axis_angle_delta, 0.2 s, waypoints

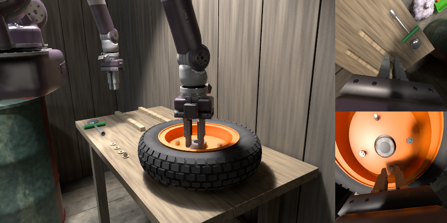R 447 -152 115, 0 -1 -100, 75 -66 1, 23. L 359 452 187, 0 0 -100, -67 74 0, 13. Base. Camera 142 -721 380, 36 89 -27, 92 -39 -4

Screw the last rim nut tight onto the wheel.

right position: -0.6 1.0 3.0; rotation: 0.02 0.01 1.00 25.0; gripper: 2.6
left position: 0.0 0.0 0.0
base: 0.0 0.0 0.0
